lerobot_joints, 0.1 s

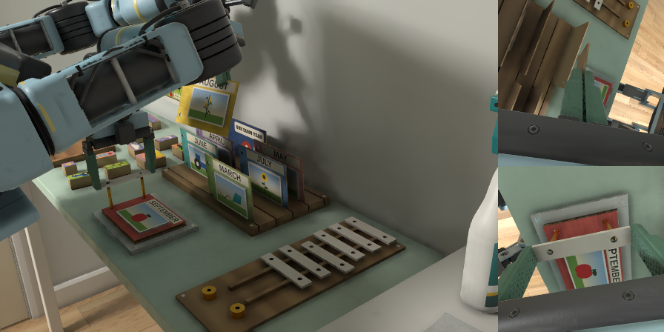R joints 135 0 -104 103 -79 73 9, 378 78 862, 0 1 -100, 100 2 0, 103. L joints 126 15 -76 65 119 -88 161, 565 -10 1032, -23 -54 -81, -91 -17 37, 1. Torso joints 347. Base. Camera 40 -853 1278, 52 76 -39, 81 -58 -5
{"right_j1.pos": 135.1, "right_j2.pos": -0.4, "right_j3.pos": -103.9, "right_j4.pos": 102.7, "right_j5.pos": -79.2, "right_j6.pos": 73.1, "right_j7.pos": 8.9, "right_grip.pos": 94, "left_j1.pos": 126.3, "left_j2.pos": 15.3, "left_j3.pos": -75.6, "left_j4.pos": 65.4, "left_j5.pos": 119.4, "left_j6.pos": -88.0, "left_j7.pos": 160.6, "left_grip.pos": 1, "t1.pos": 347.0, "forward.pos": 0.0, "left.pos": 0.0, "turn_left.pos": 0.0}

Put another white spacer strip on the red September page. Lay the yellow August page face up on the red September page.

{"right_j1.pos": 134.2, "right_j2.pos": -0.6, "right_j3.pos": -104.7, "right_j4.pos": 102.6, "right_j5.pos": -80.2, "right_j6.pos": 72.4, "right_j7.pos": 9.1, "right_grip.pos": 89, "left_j1.pos": 126.3, "left_j2.pos": 15.3, "left_j3.pos": -75.6, "left_j4.pos": 65.4, "left_j5.pos": 119.4, "left_j6.pos": -88.0, "left_j7.pos": 160.6, "left_grip.pos": 0, "t1.pos": 347.0, "forward.pos": -0.1, "left.pos": 0.0, "turn_left.pos": 0.0}
